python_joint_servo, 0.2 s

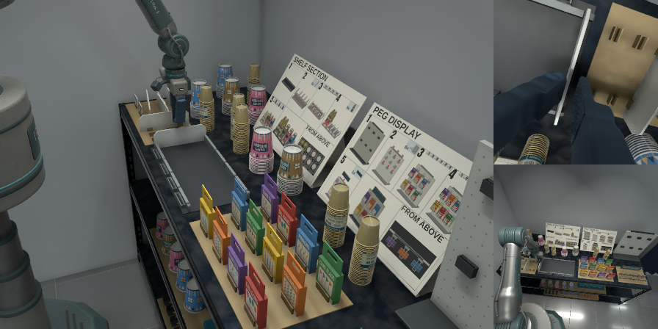R joints -12 58 95 0 27 11, 595 118 91, 0 0 -100, 0 100 0, 13. Torso joints 368. Base. Camera 255 -1256 746, 34 79 -51, 92 -38 2
arm.servo_j([-0.206, 1.004, 1.654, 0.001, 0.477, 0.200])
arm.gripper.move(0.013)
torso.move(0.368)
base.move(0.000, 0.000, 0.000)

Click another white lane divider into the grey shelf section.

arm.servo_j([-0.277, 0.979, 1.678, 0.002, 0.483, 0.271])
